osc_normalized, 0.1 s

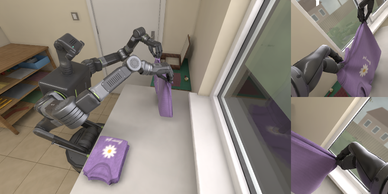R 688 -26 361, 47 22 -86, 78 36 52, 0, tips 14 39 124, 21 49 125, 5 51 127, -12 46 122, -27 49 110. L 606 269 340, 39 -23 -89, -77 44 -45, 0, tips 18 -38 124, 22 -52 126, 7 -48 124, -12 -47 122, -28 -49 109. Base. Camera 666 -626 749, -12 74 -66, 99 16 1

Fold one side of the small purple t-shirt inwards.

[-0.038, -0.027, -0.040, -0.011, 0.025, -0.008, 1.00, 0.000, 0.000, 0.000, 0.000, 0.000, 0.000, 0.000, 0.000, 0.000, 0.000, 0.000, 0.000, 0.000, 0.000, 0.000, -0.026, -0.024, -0.026, 0.011, 0.021, 0.007, 1.00, 0.000, 0.000, 0.000, 0.000, 0.000, 0.000, 0.000, 0.000, 0.000, 0.000, 0.000, 0.000, 0.000, 0.000, 0.000, 0.000, 0.000, 0.000]
